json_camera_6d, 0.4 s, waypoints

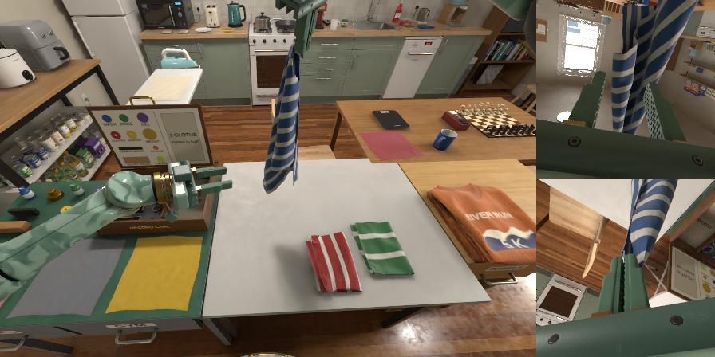R 66 -256 413, -1 41 91, -71 64 -29, 2. L -108 -2 536, 90 -16 41, -40 -68 62, 41. Base. Head 0 46. Camera 1523, 0 -70 -72
{"right": {"position": [0.066, -0.256, 0.413], "rotation": [0.708, 0.648, -0.281, -0.706, 0.645, -0.293], "gripper": 0.002}, "left": {"position": [-0.108, -0.002, 0.536], "rotation": [-0.176, 0.718, 0.673, -0.402, -0.677, 0.617], "gripper": 0.041}, "base": [0.000, 0.000, 0.000], "head": [0.000, 0.800]}

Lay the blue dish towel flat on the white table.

{"right": {"position": [0.058, -0.256, 0.413], "rotation": [0.709, 0.648, -0.278, -0.705, 0.645, -0.295], "gripper": 0.001}, "left": {"position": [-0.088, 0.008, 0.540], "rotation": [-0.138, 0.722, 0.678, -0.547, -0.626, 0.555], "gripper": 0.040}, "base": [0.000, 0.000, 0.000], "head": [0.001, 0.800]}
